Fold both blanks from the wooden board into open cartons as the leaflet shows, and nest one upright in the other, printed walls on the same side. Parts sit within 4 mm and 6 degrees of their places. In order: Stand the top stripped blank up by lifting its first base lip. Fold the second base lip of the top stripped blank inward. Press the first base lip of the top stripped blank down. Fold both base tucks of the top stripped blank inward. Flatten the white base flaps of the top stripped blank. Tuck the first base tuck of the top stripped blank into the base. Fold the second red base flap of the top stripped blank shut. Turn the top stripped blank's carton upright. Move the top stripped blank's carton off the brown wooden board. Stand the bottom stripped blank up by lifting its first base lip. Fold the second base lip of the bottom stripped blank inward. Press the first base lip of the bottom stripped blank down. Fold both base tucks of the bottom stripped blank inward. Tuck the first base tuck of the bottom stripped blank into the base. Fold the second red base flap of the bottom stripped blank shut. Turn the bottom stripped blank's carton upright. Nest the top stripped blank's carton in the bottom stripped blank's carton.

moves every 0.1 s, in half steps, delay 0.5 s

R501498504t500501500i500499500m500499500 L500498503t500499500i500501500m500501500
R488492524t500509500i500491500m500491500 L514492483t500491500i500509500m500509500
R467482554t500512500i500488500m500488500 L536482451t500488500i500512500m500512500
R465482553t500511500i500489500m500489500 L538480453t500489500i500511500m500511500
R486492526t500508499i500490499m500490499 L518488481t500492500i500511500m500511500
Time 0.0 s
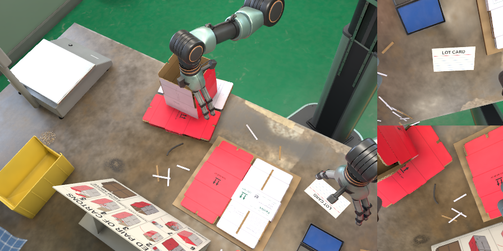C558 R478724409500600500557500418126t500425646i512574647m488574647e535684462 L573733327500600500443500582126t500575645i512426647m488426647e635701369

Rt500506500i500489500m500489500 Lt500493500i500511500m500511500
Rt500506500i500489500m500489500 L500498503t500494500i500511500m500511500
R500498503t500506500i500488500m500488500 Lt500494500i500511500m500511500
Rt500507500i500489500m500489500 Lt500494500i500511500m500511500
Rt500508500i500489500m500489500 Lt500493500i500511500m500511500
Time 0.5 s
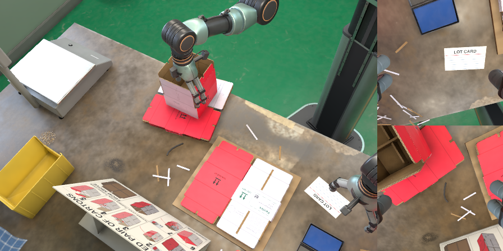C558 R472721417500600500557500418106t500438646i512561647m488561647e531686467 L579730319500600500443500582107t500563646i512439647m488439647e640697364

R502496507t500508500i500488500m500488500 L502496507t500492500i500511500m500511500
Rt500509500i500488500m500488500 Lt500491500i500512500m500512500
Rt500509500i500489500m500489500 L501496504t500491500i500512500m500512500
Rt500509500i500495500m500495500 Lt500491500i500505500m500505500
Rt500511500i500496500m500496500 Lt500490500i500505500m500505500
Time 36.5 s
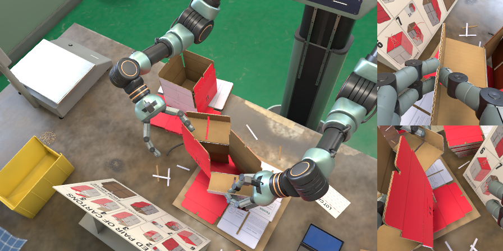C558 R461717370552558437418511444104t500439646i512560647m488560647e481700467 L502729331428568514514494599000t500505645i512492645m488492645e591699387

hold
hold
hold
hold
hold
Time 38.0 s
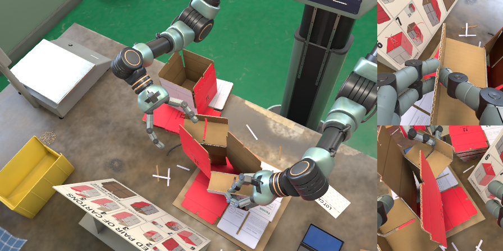C558 R466711370553557437419512442104t500439646i512560647m488560647e482701467 L502729331428568514514495599000t500505645i512492645m488492645e590699387

R484496487
R481496489
R488496493
Lt500473483m500524487
R510490508
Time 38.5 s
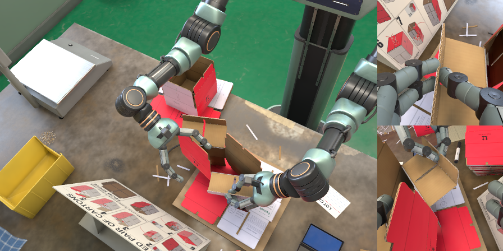C558 R475717351564557449432512427104t500439646i512560647m488560647e486689445 L502729331428568514514494599000t500505645i512492645m488492645e590699387

R520482520
R511466536
R492448546
R485458536
R494482516
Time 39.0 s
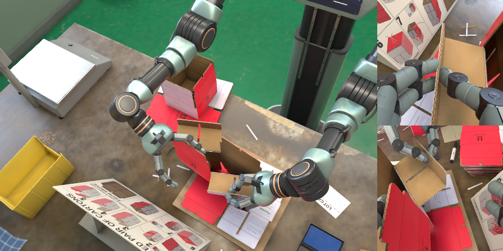C558 R472717348564557449432511427104t500439646i512560647m488560647e483682441 L502729331428568514514494599000t500505645i512492645m488492645e591699387

hold
hold
R476518518495508496500
R450534537489516490500
R443536545489516490500
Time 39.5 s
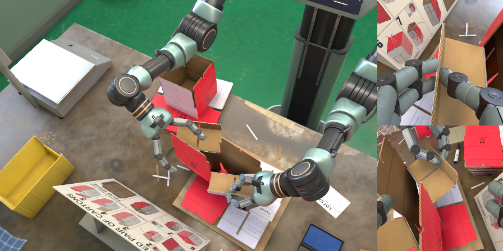C558 R472708356564558449432511428104t500439646i512560647m488560647e483689447 L502729331428568514514494599000t500505645i512492645m488492645e591699387

R446530542491512494500
R456528539495510496500
R461526535496508498500
R465528537496508498500
R466528536495508496500
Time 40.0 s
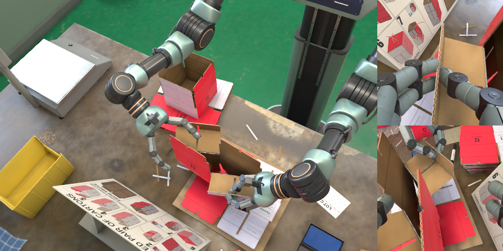C558 R466712359563554443428511431104t500439646i512560647m488560647e481691453 L502729331428568514514494599000t500505645i512492645m488492645e591699387

R470530539495508496500
R475528538496506498500
R480532539496508498500
R486534538496508498500
R497534535495508496500
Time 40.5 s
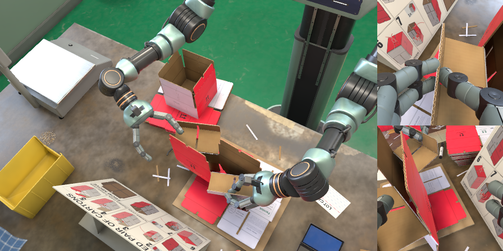C558 R453720369559547435423510438104t500439646i512560647m488560647e475694464 L502729331428568514514494599000t500505645i512492645m488492645e590699387

R509532532495510496500
R527528523495510496500
R541522516497508495500
R557514506498508497500
R567508497498508497500
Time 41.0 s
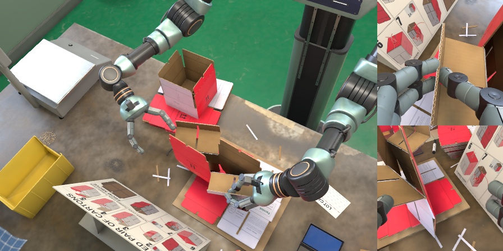C558 R446730379556543429419511443104t500439646i512560647m488560647e474696473 L502729331428568514514494599000t500505645i512492645m488492646e590699387

R569500488498506497500
R562496485499504498500
R557494484497504499500
R548494485497502499500 L503498501
R538500478499494498500 L512496497507490500500
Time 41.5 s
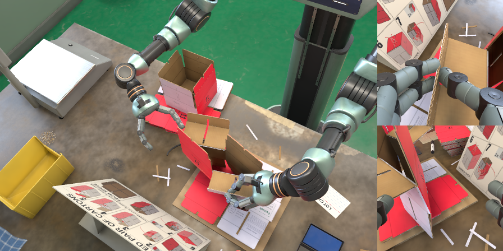C558 R453737385551538423415512449104t500439646i512560647m488560647e480704485 L502729331428568514514494599000t500505645i512492645m488492646e590699387

R533506471501486497500 L521494491513482498500
R538502492502484496500 L521494488515480497500
R544496519506486494500 L521494488515480497500
R547490531511488488500 L523492495516478499500
R549484528515490483500 L522492497516478499500
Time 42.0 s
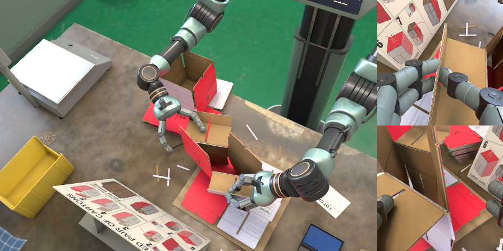C558 R469737380548536420413513453104t500439646i512560647m488560647e491711489 L502729331428568514514494599000t500505645i512492645m488492646e590699387

R553486518515492483500 L523494495514480500500
R554488510515494486500 L523496492514480500500
R555490504511494488500 L523496495514480500500
R550492500511492491500 L521494496514480500500
R525492491511492491500m500499500 L522494497516480502500
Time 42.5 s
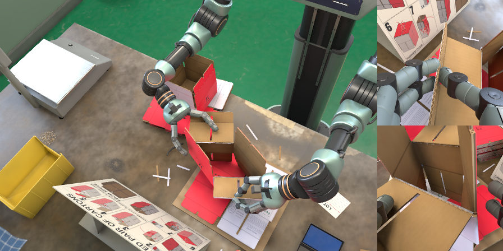C558 R480737380560536429420520443104t500439646i512560647m488560647e494712486 L507728328428568510495480598000t500505645i512492645m488492646e594701387

R499490484509494492500 L522496500516480502500t500472482i500526484m500525486
R492494488 L513498501510486501500
R498498497502498499500
hold
hold
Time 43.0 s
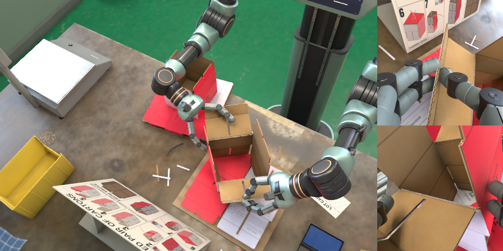C558 R494734383569536437428538442104t500439646i512560647m488561647e500714485 L513727326427568506477467591000t500505645i512492645m488492646e599704388

hold
L503498501
hold
R499498503
hold
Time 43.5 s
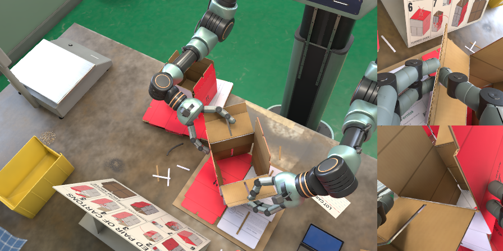C558 R494733381572536441431543442104t500439646i512560647m488560647e499713479 L515726326426567504468460586000t500505645i512492645m488492646e602705389

hold
hold
R479496490
R455494479
R447492470 L501498502
R451492465
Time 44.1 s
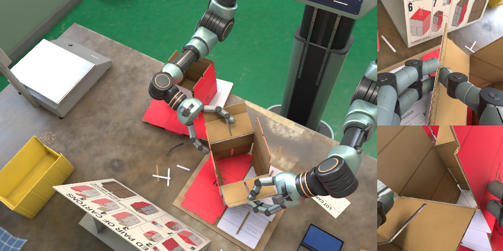C558 R494733381572536441431543442104t500439646i512560647m488560647e498713480 L515726326426567504468460586000t500505645i512492645m488492646e602705389

R454490463
R457490464
R460486461
R465482461
R470468469
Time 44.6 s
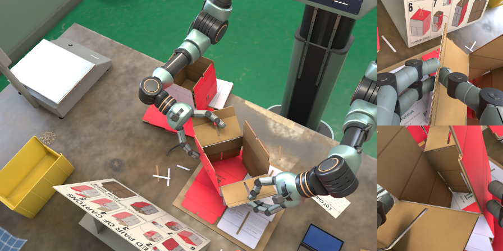C558 R484733376573536441431543441104t500439646i512560647m488560647e493709474 L515726326426567504468460586000t500505645i512492645m488492646e602705389

R473454484
R472448501
R471450514
R467460526
R461470535
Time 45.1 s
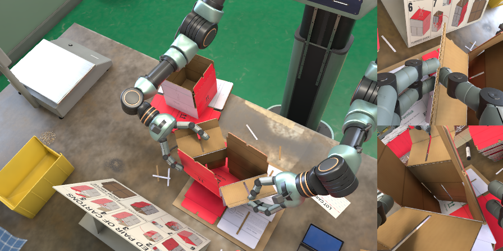C558 R473729365573536441432543441104t500439646i512560647m488560647e484698459 L515726326426567504468460586000t500505645i512492645m488492646e602705389

R459482539
R457492540
R457502540
R462510537497498502500
R485524524485490510500
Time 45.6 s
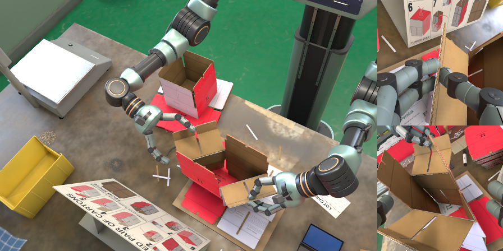C558 R464718367572536441431543442104t500439646i512560647m488560647e478693458 L516726326426567504468460586000t500505645i512492645m488492646e602705389

R509538511473480520500
R524544503468476524500
R527538504469478523500
R518520505481486515500
hold
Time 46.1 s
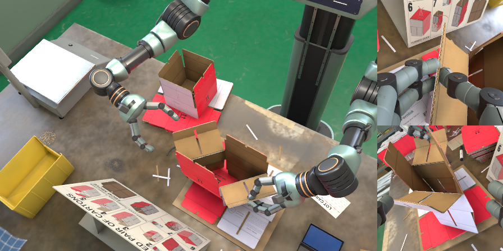C558 R452718377573536441431540439104t500439646i512560647m488560647e471688462 L515726326426567504468460586000t500505645i512492645m488492646e602705389

hold
hold
R504498502
hold
L498498501500502500500
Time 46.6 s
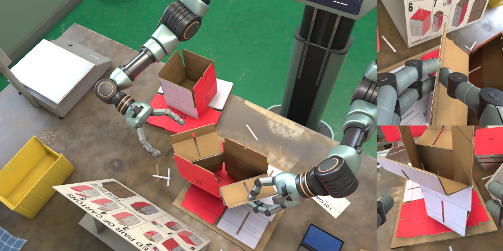C558 R456728378577535446439513422104t500439646i512560647m488560647e472686458 L515726326426567504468460586000t500505645i512492645m488492646e602705389

L495498503500508500500
L492498503501512502500
L491498504501512502500
L491496504498512501500
L492496505498512501500
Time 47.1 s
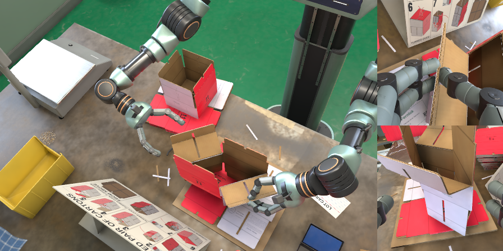C558 R456728378577535446439513422104t500439646i512560647m488560647e472686458 L515726326426567504468460586000t500505645i512492645m488492646e602705389

L492496505500512500500
L492498505500512500500
L493498504500510500500
hold
hold
